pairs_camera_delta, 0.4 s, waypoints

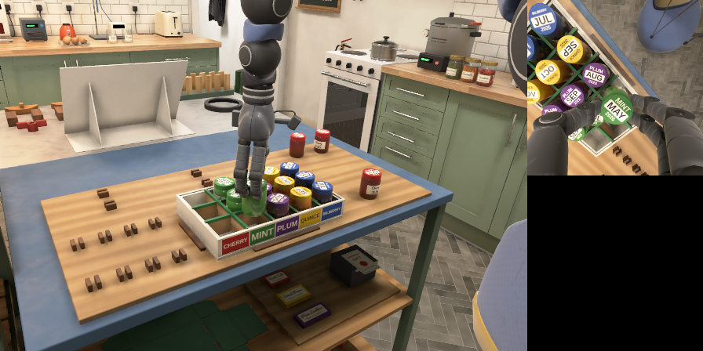R -20 16 848, -5 90 43, -20 41 -89, 40, tips 0 -31 176, 15 33 178, -15 30 177. Base. Camera 525, 5 -90 -43

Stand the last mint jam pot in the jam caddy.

position x=-3 y=+25 z=+12 grip=-15 thumb thumb_x=+0 thumb_y=+20 thumb_z=-7 index index_x=+0 index_y=-17 index_z=-5 middle middle_x=+0 middle_y=-15 middle_z=-5 | base forward=+0 left=+0 turn_left=+0.0
